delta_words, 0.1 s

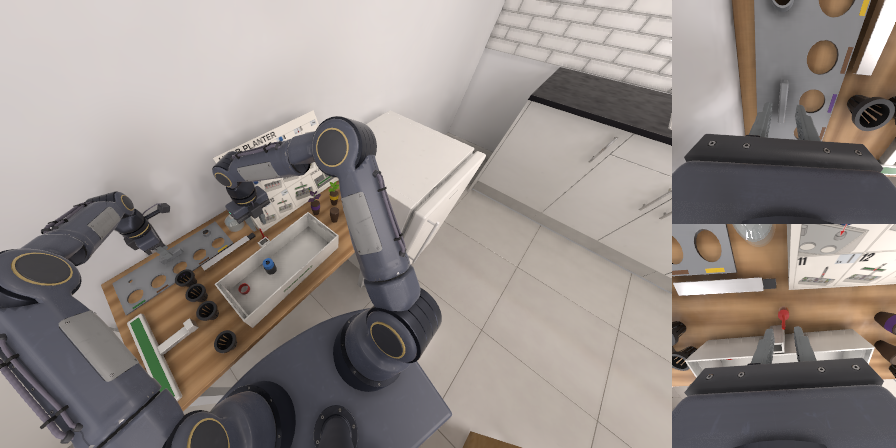R -254 589 432, 0 100 0, 68 0 73, 28. L -566 655 367, 0 100 0, 71 0 -70, 34. Base. Camera 710, 0 81 59, 100 0 0

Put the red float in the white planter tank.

R down 3 tipaway 0 B500500500
